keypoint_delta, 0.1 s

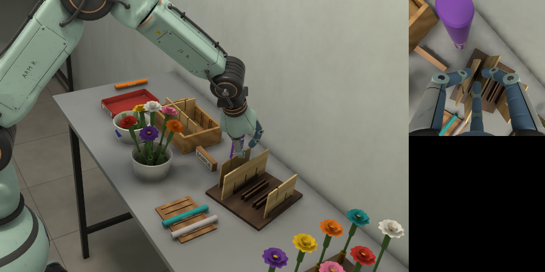R 161 687 977, 28 92 28, 72 -1 -69, 22, tips 0 -19 147, 16 10 147, -17 10 147. Base. Camera 1600, 5 56 83, 100 -8 0

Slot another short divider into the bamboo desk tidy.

R499519500504500496495500505t500505500i496497500m505497500
